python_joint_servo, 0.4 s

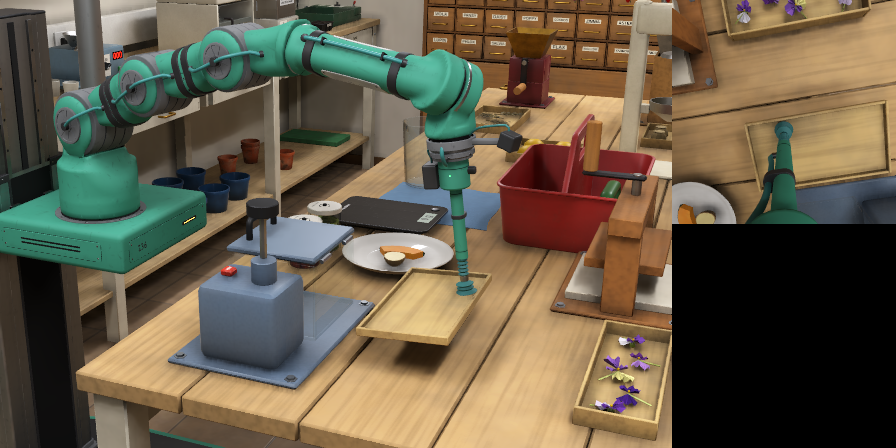R joints 13 63 -3 36 -25 90 -40, 836 -171 67, 14 0 -99, 0 -100 0, 0. Torso joints 530. Camera 1154 -1427 612, -37 87 -32, 92 39 0
arm.servo_j([0.229, 1.103, -0.047, 0.631, -0.431, 1.573, -0.699])
arm.gripper.move(0.000)
torso.move(0.530)

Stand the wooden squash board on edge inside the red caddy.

arm.servo_j([0.221, 1.077, -0.034, 0.656, -0.423, 1.543, -0.679])
